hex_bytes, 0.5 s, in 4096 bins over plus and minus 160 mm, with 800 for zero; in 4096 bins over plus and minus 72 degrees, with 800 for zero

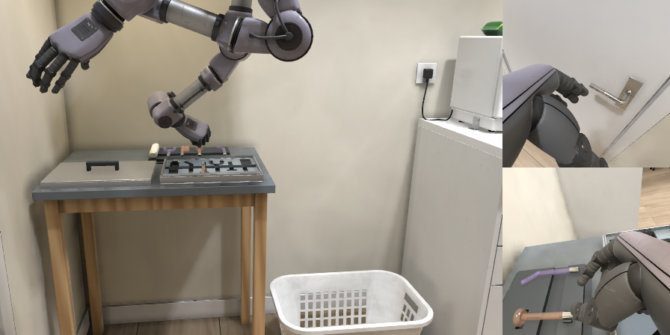R -180 351 1579, 1 70 71, 99 11 -12, 11, tips 15 28 124, 22 65 125, 5 44 74, -11 40 66, -27 37 60. L -385 70 941, -46 76 46, 56 -16 81, 96, tips 15 12 123, 26 -105 124, 5 -106 125, -16 -106 122, -40 -102 103. Base. Camera 439, 0 28 96, 100 -1 0

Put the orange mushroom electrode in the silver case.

8FF75BBAA79E64782AE2A800800800800800800800800800800800800800800800800800800800800800000800800800800800800800800800800800800800800800800800800
